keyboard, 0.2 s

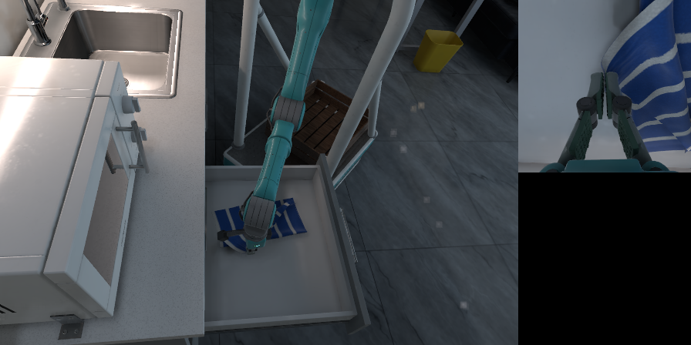R 83 961 409, 0 100 0, -21 0 98, 2. Camera 1629, 9 80 59, 99 -11 0

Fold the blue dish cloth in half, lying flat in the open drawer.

> r21 w11 k1 q4 j1 x2
